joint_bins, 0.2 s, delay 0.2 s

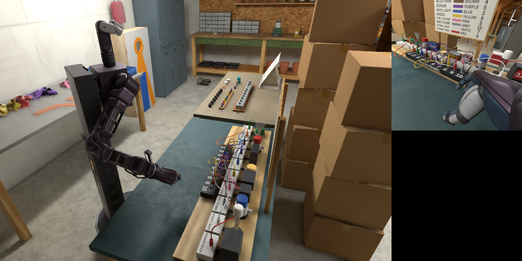R joints -49 16 76 95 92 -67 -17, 86 -518 107, 39 37 -84, 70 -71 0, 35, tips 13 7 104, 13 72 105, 6 37 63, -8 34 55, -18 33 50. Torso joints 741. Base. Camera -296 -1275 838, 49 71 -50, 82 -58 -2

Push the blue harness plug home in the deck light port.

131 125 138 103 146 118 118 111 128 128 128 128 128 128 128 128 128 128 128 128 128 128 128 128 128 128 128
